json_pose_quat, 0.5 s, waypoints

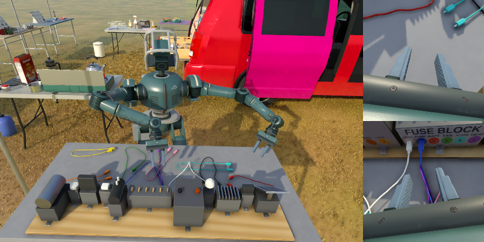R 540 -107 123, 65 -2 -76, -3 -100 1, 42. L 532 472 86, 27 -58 -77, -90 -44 1, 42. Base. Camera 1380 -209 894, -83 21 -52, 24 97 2
{"right": {"position": [0.540, -0.107, 0.123], "rotation": [0.009, 0.938, -0.010, 0.348], "gripper": 0.042}, "left": {"position": [0.532, 0.472, 0.086], "rotation": [0.185, 0.800, -0.495, 0.284], "gripper": 0.042}, "base": [0.000, 0.000, 0.000]}

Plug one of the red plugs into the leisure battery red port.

{"right": {"rotation": [0.009, 0.938, -0.011, 0.347]}, "left": {"rotation": [0.184, 0.801, -0.495, 0.284]}, "base": [-0.016, -0.015, -0.135]}
